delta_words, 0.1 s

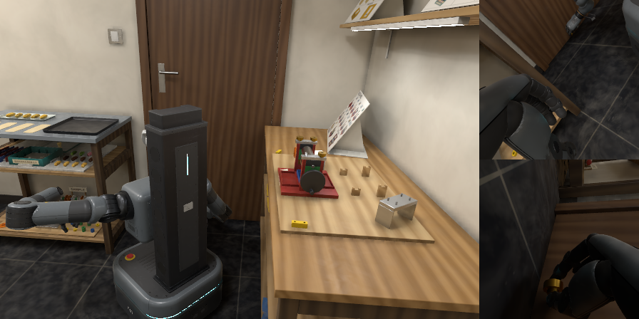R -260 1231 1970, -1 65 76, -97 -18 14, 1, tips 17 34 123, 25 59 124, 6 44 67, -13 41 60. L -816 938 1345, 0 100 0, -45 0 -89, 35, tips 17 -21 123, 26 -72 124, 6 -72 124, -13 -40 67. Base. Camera 1283, 2 37 93, 100 -4 0

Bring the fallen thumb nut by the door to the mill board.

R right 0 tipaway 0 close 1t501504499i500495499m500500500r500500500 L open 1t500500500i500501500m500500500r500500500 B500500500
